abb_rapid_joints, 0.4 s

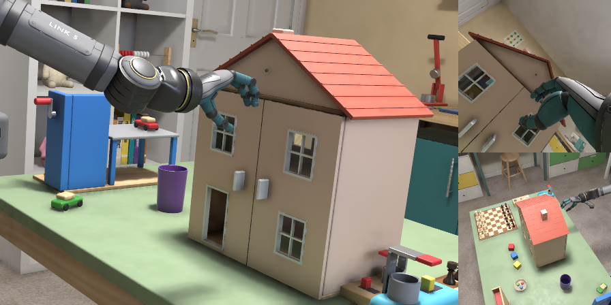R joints 11 76 63 81 -127 -32 52, 472 434 942, 0 75 -66, 4 66 75, 42, tips 13 13 105, 18 66 106, 4 69 106. Torso joints 533. Camera 1268 -305 1085, -73 66 -19, 66 75 10
MoveAbsJ [10.9,76.2,62.5,80.6,-127.4,-32.1,51.9], vmax, fine, tool0;
g_MoveTo 42.3;
Set_thumb [12.8,13.0,104.9];
Set_index [17.9,66.5,105.6];
Set_middle [3.5,69.3,105.7];
Set_torso [532.6];

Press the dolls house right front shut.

MoveAbsJ [14.9,74.5,62.9,83.9,-128.5,-33.4,53.0], vmax, fine, tool0;
g_MoveTo 80.6;
Set_thumb [12.7,-10.8,103.1];
Set_index [18.0,87.6,104.3];
Set_middle [3.5,88.9,104.7];
